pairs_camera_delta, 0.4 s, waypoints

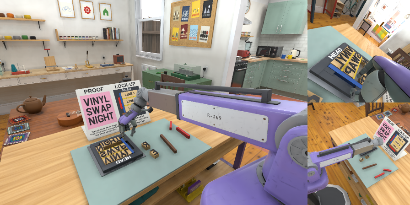R -136 172 832, -1 94 33, -84 18 -52, 14, tips 15 25 122, 16 70 123, 6 36 86, -8 32 78, -18 32 70. Base. Camera 550, 1 -92 -38

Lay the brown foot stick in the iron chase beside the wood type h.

position x=+99 y=-7 z=+8 rotation rx=+1.5 ry=+3.4 rz=+1.6 grip=+1 thumb thumb_x=+0 thumb_y=+0 thumb_z=+0 index index_x=+0 index_y=+1 index_z=+0 middle middle_x=+0 middle_y=+0 middle_z=+0 ring ring_x=+0 ring_y=+0 ring_z=+0 little little_x=+1 little_y=+0 little_z=+1 | base forward=+0 left=+0 turn_left=+0.0
